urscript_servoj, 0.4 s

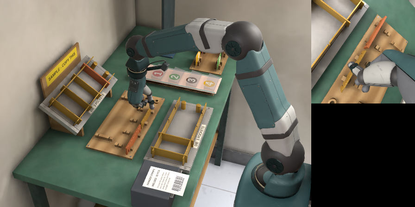R joints 15 23 95 58 -96, 538 -167 73, -3 -61 -79, 18 78 -61, 0, tips 55 61 109, 21 48 121, 5 40 110. Torso joints 458. Camera 114 827 926, 28 -73 -63, -93 -36 0
servoj([0.2660, 0.3979, 1.6575, 1.0042, -1.6762])
rq_move(255)
set_thumb([0.055, 0.061, 0.109])
set_index([0.021, 0.048, 0.121])
set_middle([0.005, 0.040, 0.110])
set_torso([0.458])

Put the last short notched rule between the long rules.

servoj([0.2675, 0.3979, 1.6611, 0.9903, -1.6860])
set_index([0.021, 0.048, 0.122])
